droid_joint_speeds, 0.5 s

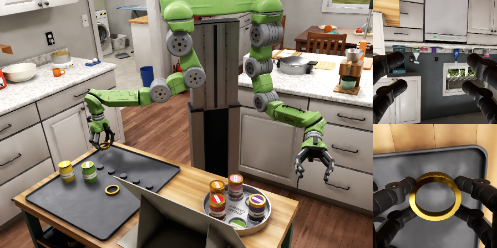R joints 96 -21 76 37 143 113 -88, 36 -604 56, 0 0 -100, -70 71 0, 40, tips 19 -28 145, 18 29 146, -18 29 146, -18 -28 145. L joints 16 -14 27 88 70 -60 -132, 618 189 163, 85 -41 -34, 43 90 0, 68, tips 18 42 146, 18 -42 147, -18 -41 146, -18 42 146. Torso joints 824. Base. Camera 1492 -384 883, -88 12 -46, 16 99 -5

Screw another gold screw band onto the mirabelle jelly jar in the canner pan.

[-0.29, 0.49, 0.07, -0.35, -0.20, 0.35, -0.57, 0.80, 0.000, 0.000, 0.000, 0.000, 0.000, 0.000, 0.000, 0.000, 0.000, 0.000, 0.000, 0.000, 0.00, 0.03, -0.05, 0.04, -0.01, -0.01, 0.02, 0.46, 0.000, 0.000, 0.000, 0.000, 0.000, 0.000, 0.000, 0.000, 0.000, 0.000, 0.000, 0.000, -0.003, 0.000, 0.000, 0.000]
